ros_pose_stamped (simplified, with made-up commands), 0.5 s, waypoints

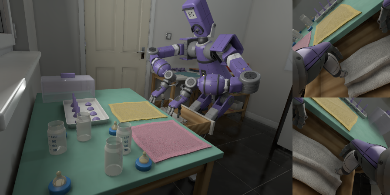R 461 37 728, -8 -1 -100, 100 1 -8, 47, tips 15 16 124, 21 78 125, 4 78 125, -13 78 122. L 463 228 729, -9 0 -100, -100 -1 9, 47, tips 15 -16 125, 21 -77 125, 4 -78 125, -13 -78 122. Base. Camera 1076 985 1142, -46 -84 -30, -89 46 7
right_pose: {position: {x: 0.4606, y: 0.0367, z: 0.7278}, orientation: {x: -0.703, y: -0.710, z: 0.031, w: 0.028}}
right_gripper: {position: 0.0466}
right_thumb: {thumb_x: 0.0152, thumb_y: 0.0160, thumb_z: 0.1243}
right_index: {index_x: 0.0212, index_y: 0.0776, index_z: 0.1255}
right_middle: {middle_x: 0.0038, middle_y: 0.0775, middle_z: 0.1253}
right_ring: {ring_x: -0.0127, ring_y: 0.0784, ring_z: 0.1219}
left_pose: {position: {x: 0.4630, y: 0.2279, z: 0.7288}, orientation: {x: 0.711, y: -0.702, z: -0.031, w: 0.031}}
left_gripper: {position: 0.0467}
left_thumb: {thumb_x: 0.0152, thumb_y: -0.0157, thumb_z: 0.1245}
left_index: {index_x: 0.0211, index_y: -0.0771, index_z: 0.1253}
left_middle: {middle_x: 0.0038, middle_y: -0.0777, middle_z: 0.1254}
left_ring: {ring_x: -0.0126, ring_y: -0.0782, ring_z: 0.1216}
base: {forward: 0.0000, left: 0.0000, turn_left: 0.000}

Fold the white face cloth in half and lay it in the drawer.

right_pose: {position: {x: 0.4617, y: 0.0367, z: 0.7008}, orientation: {x: -0.703, y: -0.710, z: 0.029, w: 0.031}}
right_gripper: {position: 0.0465}
right_thumb: {thumb_x: 0.0152, thumb_y: 0.0157, thumb_z: 0.1245}
right_index: {index_x: 0.0213, index_y: 0.0776, index_z: 0.1257}
right_middle: {middle_x: 0.0038, middle_y: 0.0769, middle_z: 0.1255}
right_ring: {ring_x: -0.0128, ring_y: 0.0782, ring_z: 0.1218}
left_pose: {position: {x: 0.4641, y: 0.2277, z: 0.7015}, orientation: {x: 0.711, y: -0.702, z: -0.030, w: 0.030}}
left_gripper: {position: 0.0457}
left_thumb: {thumb_x: 0.0152, thumb_y: -0.0167, thumb_z: 0.1245}
left_index: {index_x: 0.0211, index_y: -0.0774, index_z: 0.1258}
left_middle: {middle_x: 0.0038, middle_y: -0.0767, middle_z: 0.1253}
left_ring: {ring_x: -0.0126, ring_y: -0.0774, ring_z: 0.1216}
base: {forward: -0.0001, left: 0.0000, turn_left: 0.000}
